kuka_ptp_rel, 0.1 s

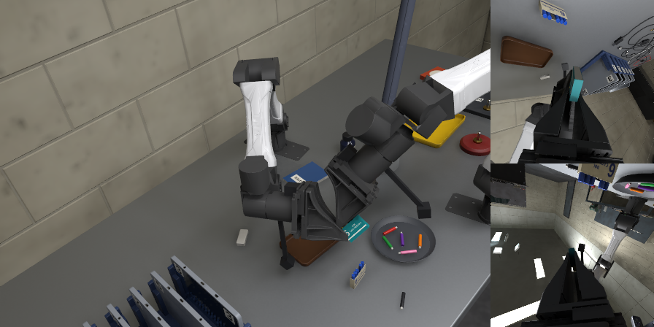R joints 31 33 111 -61 14 -16, 392 91 139, -30 95 3, -88 -26 -39, 9. L joints 35 -8 111 32 82 -44, 381 87 170, 49 -51 -71, 87 27 41, 16. Camera 909 357 792, -57 -54 -62, -59 79 -14

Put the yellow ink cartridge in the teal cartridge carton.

R: GRIP(7.1)
L: PTP_REL {A1 1.40, A2 -0.25, A3 -1.53, A4 1.92, A5 1.05, A6 0.83}
